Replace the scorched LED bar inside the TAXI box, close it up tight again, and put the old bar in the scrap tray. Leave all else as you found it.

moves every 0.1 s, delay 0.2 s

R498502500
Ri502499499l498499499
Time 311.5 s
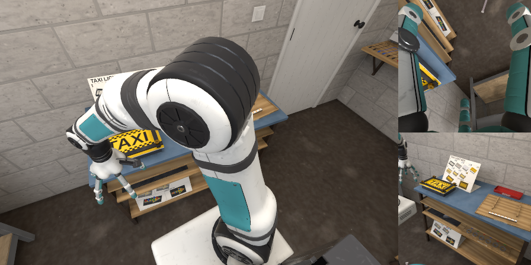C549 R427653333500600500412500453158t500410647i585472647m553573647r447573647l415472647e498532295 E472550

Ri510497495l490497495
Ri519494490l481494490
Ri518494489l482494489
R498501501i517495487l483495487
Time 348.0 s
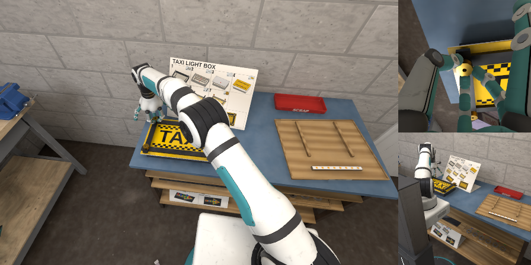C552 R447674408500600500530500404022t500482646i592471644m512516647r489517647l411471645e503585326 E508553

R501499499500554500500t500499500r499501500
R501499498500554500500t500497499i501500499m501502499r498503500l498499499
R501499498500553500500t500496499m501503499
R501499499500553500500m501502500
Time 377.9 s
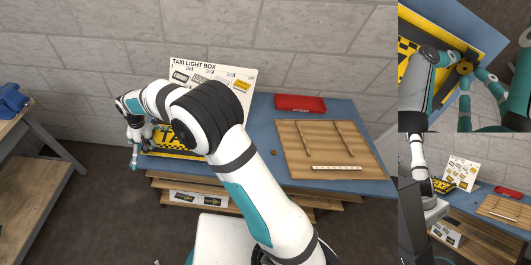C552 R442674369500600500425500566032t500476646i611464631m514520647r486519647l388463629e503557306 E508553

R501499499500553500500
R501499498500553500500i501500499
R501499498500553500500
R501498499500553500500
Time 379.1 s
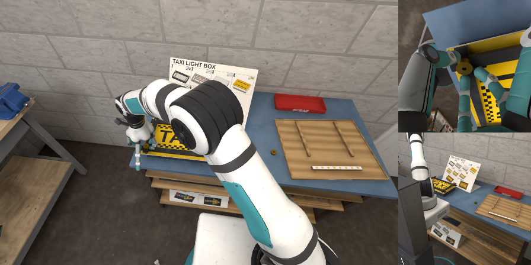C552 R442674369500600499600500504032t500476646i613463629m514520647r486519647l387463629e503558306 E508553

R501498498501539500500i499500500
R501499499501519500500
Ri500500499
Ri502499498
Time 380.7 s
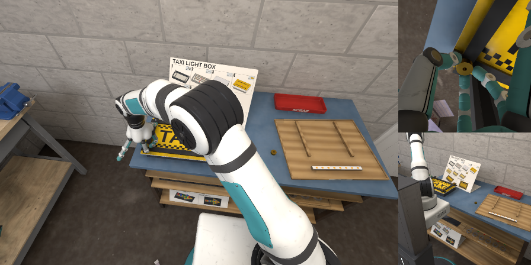C552 R442674369500600500584500446023t500480647i610464632m512516647r488516648l387463629e503557306 E508553

R501499499500468500500t500510494i497501502m495493495r506493494l506502505
R501498499500455500500t500511494i494502505m494491495r507492494l506502505
R501498499500449501500t500511494i494502505m495491495l506502505
R501498499500448501500i494502505r507492495l506502505
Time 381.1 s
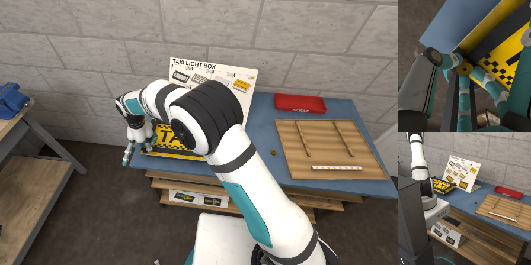C552 R442674369500600499599500487021t500482646i607465634m510515646r489515646l392465633e503558306 E508553

R501498499500448501500i494502505l506502505
R501498499501448500500i494502504l506502504
R501498499501448500500l506502504
R500498499500447500500i498501501l506502504
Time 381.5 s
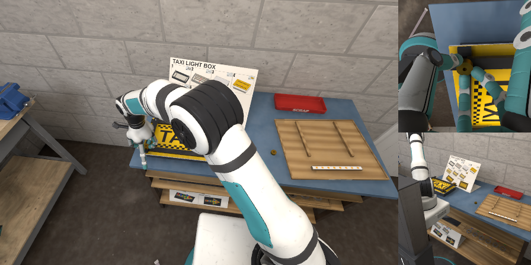C552 R442674369500600500580500560021t500482646i600467640m510515646r489514646l399467639e503557306 E508553

R500498499500447500500i497501502l506502504
R501498499500448501500i496501502
R501498499500448501500
R501498499500448500500
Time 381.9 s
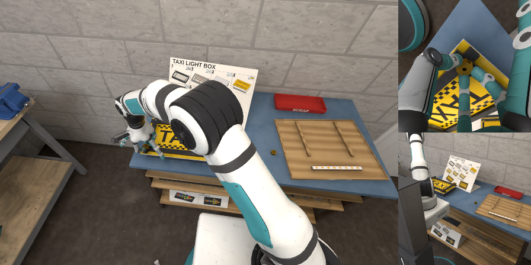C552 R442674369500600500515500599021t500482646i596469642m510515646r489515646l406470643e503557306 E508553

R501498499500448500500i497501501m496491495l500500499
R501498499500448500500
R501498499500447500500i497501502l501500500
R500498499501447500500i497501501l504501502
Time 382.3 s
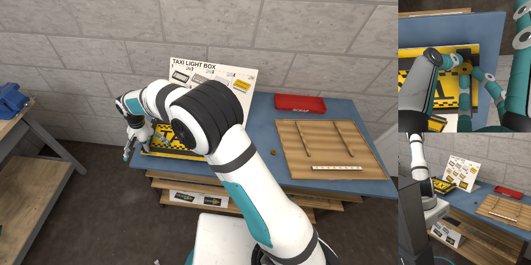C552 R442674369500600499442500581021t500482646i592470644m510515646r489514646l407470644e503557306 E508553

R501498499501448501500
R501498499500448501500
R501498499500448500500
R501498499500448500500
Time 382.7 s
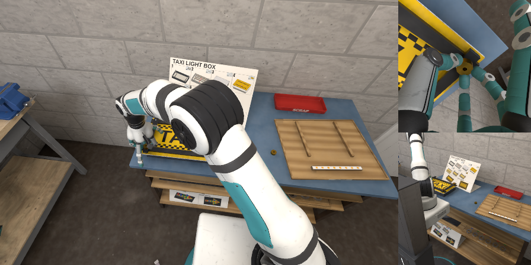C552 R442674369499600500401499517021t500482646i588471645m511515646r489515646l411471645e503557306 E508553

R501498498500448500500
R501498499501447500500
R501498499501447500500
R501498499500448500500
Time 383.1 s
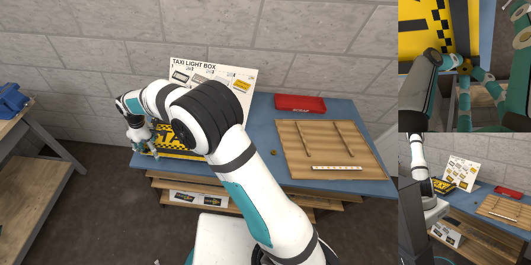C552 R442674369500600500418500443021t500482646i588471645m511515646r489515646l411471645e503557306 E508553

R501498499500448500500
R501498499500448501500
R501498499500448501500
R501498499500448500500
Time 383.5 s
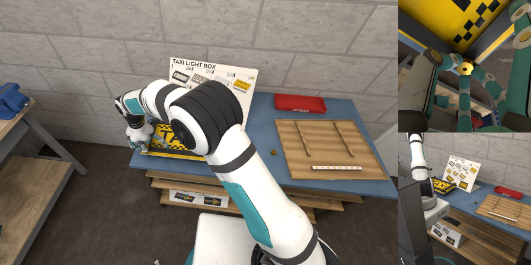C552 R442674369500600499481499402021t500482646i588471645m511515646r489515646l411471645e503557306 E508553

R501498499501448500500
R501498499501461501500
R501498499500481501500
hold
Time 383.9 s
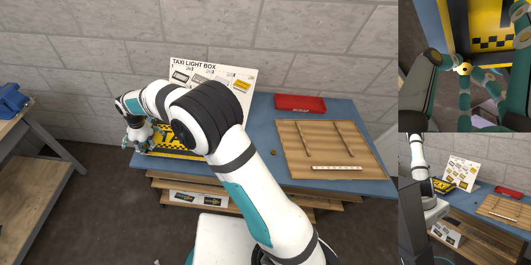C552 R442674369500600500549500413021t500482646i588471645m511515646r489515646l411471645e503557306 E508553

Rt500507497m497494497r505495497
hold
R501498499500502500500t500503499m499497499r502498499
R501499499500504500500t500500499m500499500r500499500
R501500499500517500500m500500499r500500499
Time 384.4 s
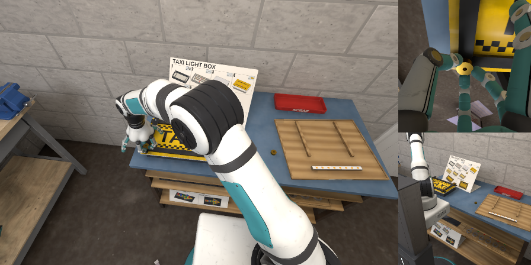C552 R442674369499600499552500415021t500482646i588471645m511515646r489515646l411471645e503557306 E508553

R501500499500536500500t500500499m500501499r500500499
R501499499500549499500t500499500m500501500r499500500
R501499499500553499500t500498500i502500499m501502500r498501500l498500499
R500499498500554500500t500498500m501502500r498502500
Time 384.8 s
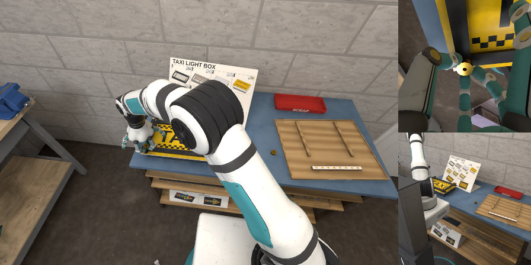C552 R442674369499600499518500402024t500480646i588471645m512516646r489516646l411471645e503557306 E508553

R501499498500554500500
R501499499500554500500t500499500i509497496l491497495
R501499499500554500500t500498500i515495491r499501500l487495492
R501499499500553500500t500498501m501501501l487495492
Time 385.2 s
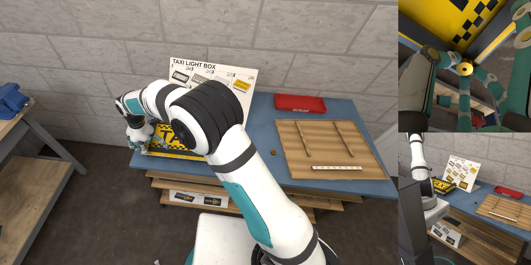C552 R442674369500600500442499418029t500478646i590471644m513518646r487518646l409471644e503557306 E508553

R501498499500553500500i512496491l488496491
R500498499500554500500i509497493l490497492
R500499499500554500500l493498494
R501499499499553500500i504499497
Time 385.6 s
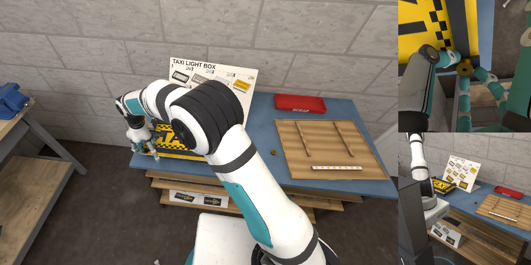C552 R442674369499600500401499484031t500476647i607465634m514519647r486519646l393465634e503557306 E508553

R501499499499553500500
R501499499500554500500i501499499
R501499498500554500500
R501498498500553500500
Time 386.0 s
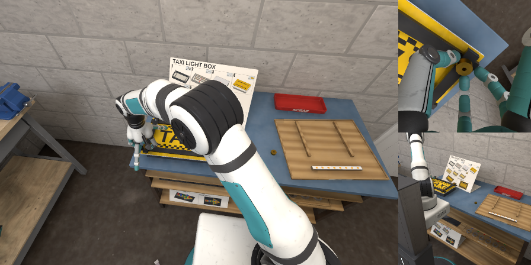C552 R442674369500600499419500559032t500476647i613464629m514519647r486519646l388464630e503558306 E508553

R501498499500553500500l500500499
R501499499500553500500i501500499
R501499499500554500500l499499499
R501499499500554500500l498499498
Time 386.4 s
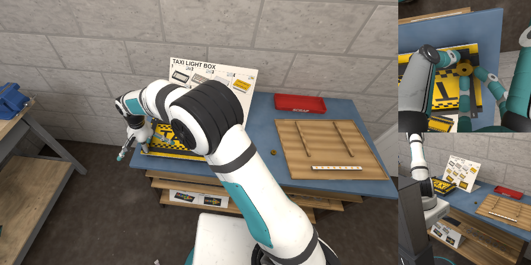C552 R442674369500600500486500599032t500476647i612463630m514519647r486519646l389464631e503557306 E508553

R501499499500553500500l496499496
R501499499500553500500l498500498
R501498499500554500500l499500499
R501499499500554500500
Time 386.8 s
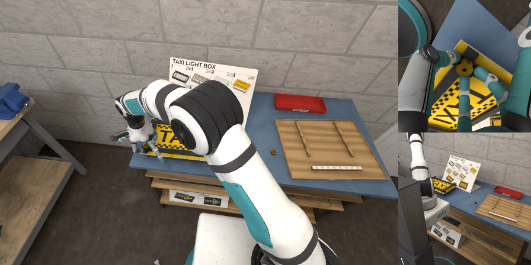C552 R442674369500600500560500580032t500476647i611464631m514519647r486519646l388464630e503557306 E508553

R501499499500553500500
R501499499500553500500
R501499499500554500500
R501499498500554500500
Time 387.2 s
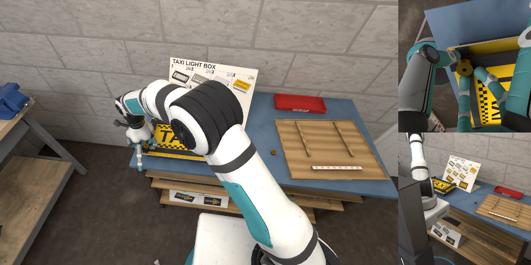C552 R442674369500600500599500513032t500476647i611464631m514519647r486519646l387464629e503558306 E508553

R501498498500547500500
R501498499500527500500
hold
hold
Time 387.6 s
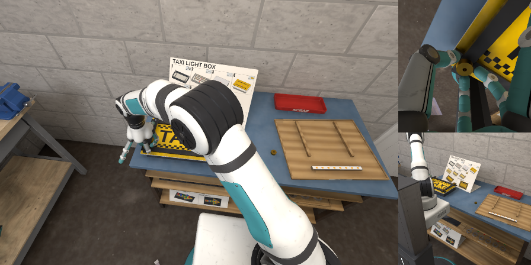C552 R442674369500600499583500444032t500476647i611464631m514519647r486519646l387464629e503557306 E508553

Rt500501500m499499500
R500499498500499500500t500504500m497496500r502497500
R500499498500498500500t500505500r503497500
R501499499500496500500t500505500m497495500r503497500
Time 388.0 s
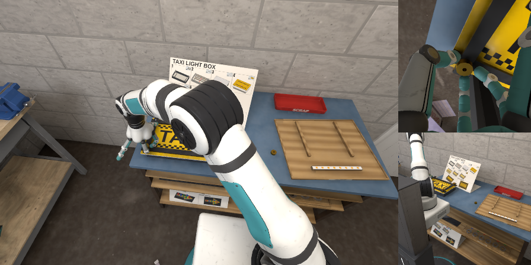C552 R442674369500600499582500443029t500477647i611464631m513518647r486518646l387464629e503558306 E508553

R501499499500490500500t500504500m499499499r503496500
R501499499500482500500t500502498m498497498r501499499
R501499499501468500500t500506496i499500500m496494496r503496497l504501503
R501499499501455501500t500510494i496501504m495491495r505494495l506502505
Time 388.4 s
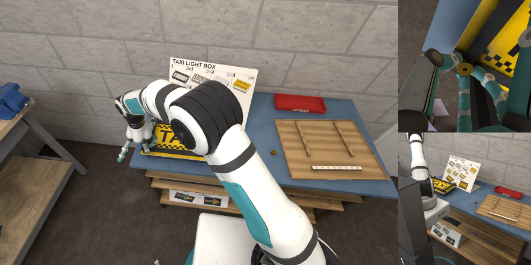C552 R442674369500600499590500456023t500481647i611464631m511517647r488516647l387464629e502558306 E508553

R501498499500449501500t500511495i494502505m495490495r506493496l506502505
R501498499500448500500t500512494i494502505m495489494r506493495l506502505
R501498499500447500500i495502504l506502505
R501498499500447500500i495502504l506502504
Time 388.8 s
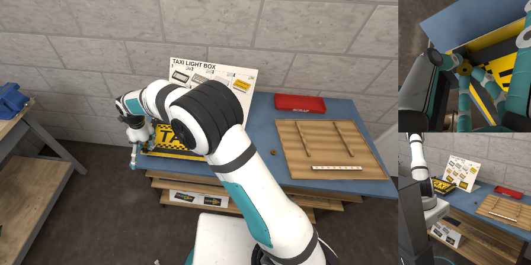C552 R442674369500600500597500525021t500482646i605466636m510515646r489515646l394466634e503557306 E508553

R501498499500448501500l506502504
R500498499500448501500l507502504
R500498499500448500500l507502504
R500498499501447500500l507502504
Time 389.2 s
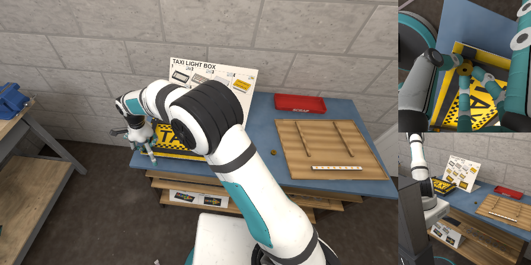C552 R442674369500600499552501586021t500482646i600467640m510515646r489515645l401468640e503557306 E508553

R501498499500447501500
R501498499500448500500l505502503
R500498499500448500500
R500498499500448500500
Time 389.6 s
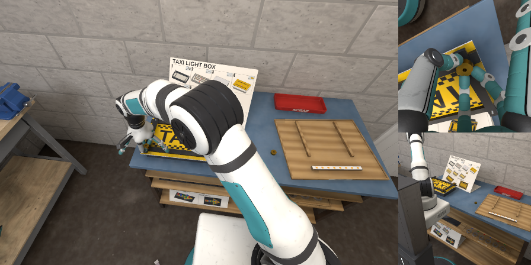C552 R442674369500600499477501597021t500482646i600468640m510515646r489515645l408470644e503557306 E508553

R501498499500448501500
R501498499501447501500
R500498499501447500500
R500498499500448500500
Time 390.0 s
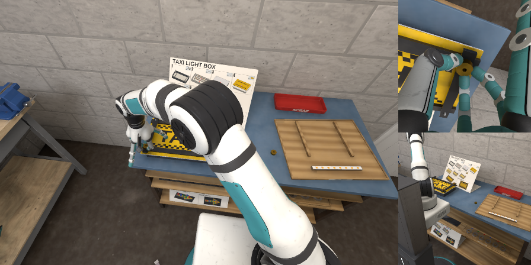C552 R442674369499600499415500553021t500482646i600468640m510515646r489515645l410471645e503557306 E508553

R500498499500448500500m496489495
R501498499500448501500
R501498498500448501500
R501498498500448500500
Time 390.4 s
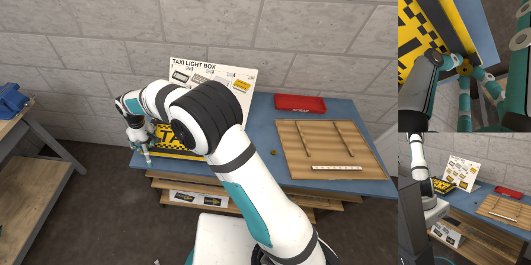C552 R442674369500600499402500479021t500482646i600468640m511515646r489515645l410471645e502558306 E508553

R501498498501447500500
R501498498501447501500
R501498499500448501500
R501498499500448500500
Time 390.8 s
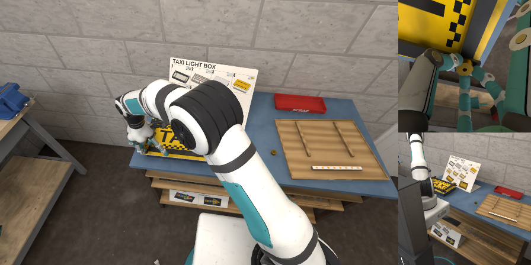C552 R442674369500600500446500416020t500482646i600468640m511515646r489515645l410471645e503557306 E508553

R501498499500448500500
R501498499500448500500
R501498499500448501500
R501498499501461501500
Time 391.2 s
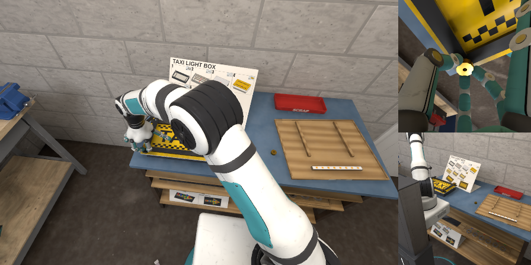C552 R442674369500600499519499402021t500482646i600468640m511515647r489515645l410471645e503558306 E508553

R501498499501482500500
R501498499500495500500
hold
R501498499
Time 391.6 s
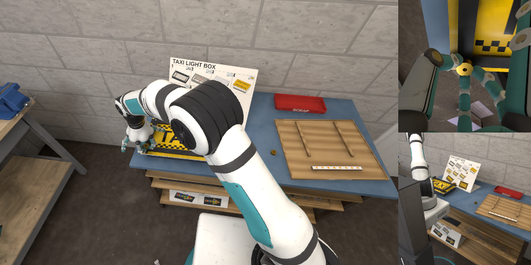C552 R442674369500600500553500415021t500482646i600468640m511515647r489515645l410471645e503557306 E508553

Rr505494496
R501498499500502500500t500506497m498495497r502497498
R501498499500504500500t500499500m499500500r499500500
R501499499500517500500m500501500
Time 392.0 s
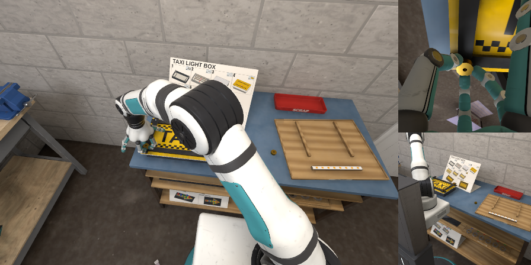C552 R442674369500600499552500414021t500482646i600468640m511515647r489515645l410471645e503557306 E508553

R501499499500536500500t500499500r499500500
R501499499500549500500m501501500r500501500
R501499499500553500500t500499500r499501500
R501499498500554500500t500497499m502502499r499502499
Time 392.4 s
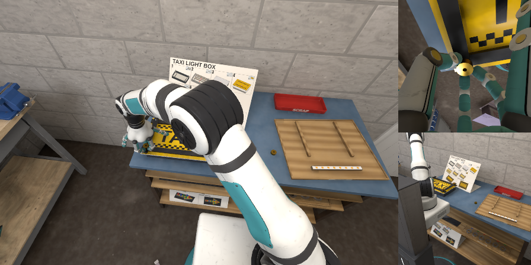C552 R442674369500600499508499400025t500480647i600468640m512517647r488517646l410471645e503557306 E508553

R501499498500554500500t500498500
R500499499500553500500t500498500i503499498m502502500r499501500l495498497
R500498499500553499500i506498495r499501501l487496492
R501498499500554499500t500499500i508497493m500501500l484495490
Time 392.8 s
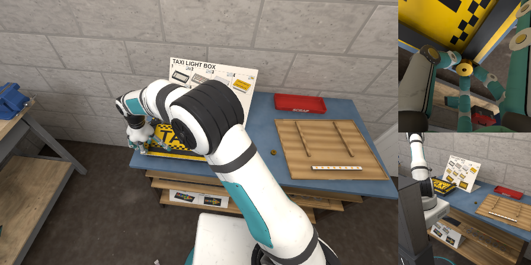C552 R442674369499600500435499424029t500478646i600467640m514518646r487518645l410471645e503557306 E508553

R501499499500554500500t500499500i507498494r499501501l485495490
R501499499500553500500i506498495l489496492
R501499499500553500500l493497494
R501499499500554500500
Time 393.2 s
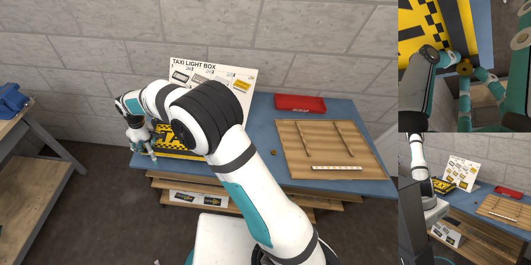C552 R442674369500600500400500493031t500477646i604466637m514519646r486519646l391465633e503557306 E508553

R501499499500554500500i504499497
R501499499500553500500i504499497l497499498
R501499498500553500500i504499497
R501499498500554500500i504499496l498500498
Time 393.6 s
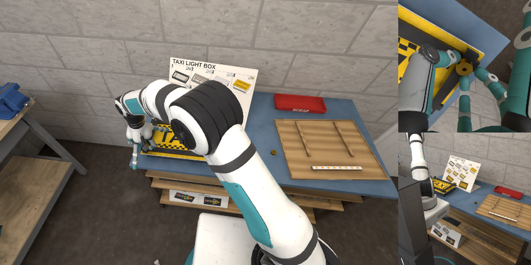C552 R442674369500600500425500567032t500476646i608465634m514519646r486519646l389464631e502558306 E508553

R501498499500554500500i504498496
R501498499500553500500
R501499499500553500500i502499498
R501499499500553500500
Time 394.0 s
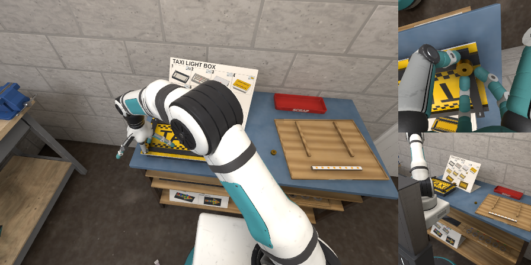C552 R442674369500600500495500600032t500476646i612463630m514519646r486519646l387464629e502557306 E508553

R501499499500554500500
R501499499500554500500
R501499499500553500500
R501498499500553500500
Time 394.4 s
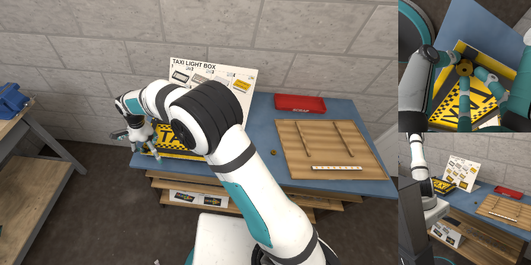C552 R442674369500600499568501573032t500476646i613463629m514519646r486519646l387464629e502558306 E508553

R501498499500553500500
R501499498500554500500
R501499498501554500500
R501499499501553500500
